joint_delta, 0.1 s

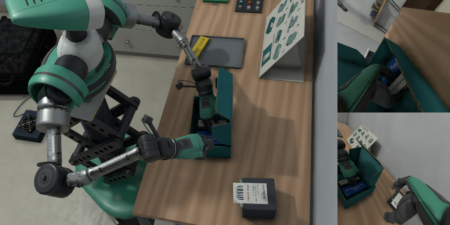R joints 54 67 -30 104 93 -64 -6, 535 -261 255, 9 24 -97, 81 54 21, 64, tips 15 7 125, 24 86 126, 7 87 126, -10 40 66, -21 39 59. L joints 57 35 -66 97 61 -52 -32, 521 15 21, 30 5 -95, -17 98 -1, 28, tips 15 -24 125, 23 -67 126, 6 -67 125, -10 -43 56, -22 -41 51. Torso joints 249. Base. Camera 744 -859 1290, -26 56 -79, 95 29 -11

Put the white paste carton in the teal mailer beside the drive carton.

R501499499498499499499501t500500500i500500500m500500500r500500499l500500500 L498499499496499504497502t500501500i500499500m500499500r500500500l500501500 B500500500
